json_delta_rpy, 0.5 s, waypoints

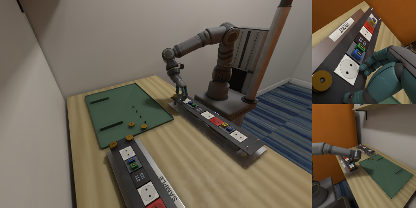R 428 52 68, 0 5 -100, 11 99 5, 47, tips 15 7 105, 18 66 105, 3 67 106. Base. Camera 854 552 453, -40 -73 -55, -86 50 -3

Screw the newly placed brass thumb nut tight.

{"arm": {"position": {"x": 25.7, "y": 0.2, "z": -0.5}, "rotation": {"roll": 0.1, "pitch": 0.0, "yaw": 0.0}, "grip": 0.47, "thumb": {"thumb_x": -4.9, "thumb_y": 9.1, "thumb_z": -0.6}, "index": {"index_x": 0.0, "index_y": -0.1, "index_z": 0.0}, "middle": {"middle_x": 0.0, "middle_y": 0.1, "middle_z": 0.0}}}
